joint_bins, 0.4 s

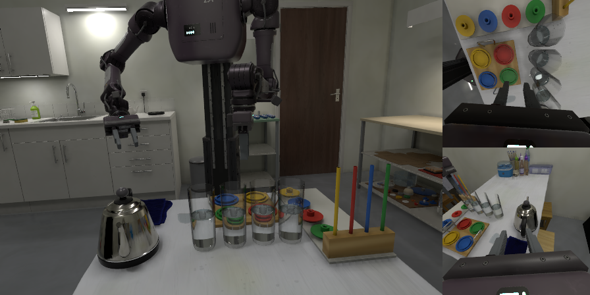R joints -32 56 -16 115 -8 -2 33, 397 -189 240, 65 54 -53, 64 -77 0, 40. L joints -6 0 -5 106 -4 -99 102, 417 184 215, 1 0 -100, 100 5 1, 30. Torso joints 933. Base. Camera 1125 280 395, -95 -22 -22, -21 98 -4

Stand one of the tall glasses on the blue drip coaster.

127 128 128 128 129 128 128 93 181 120 104 72 137 129 144 199 128 128 128 128
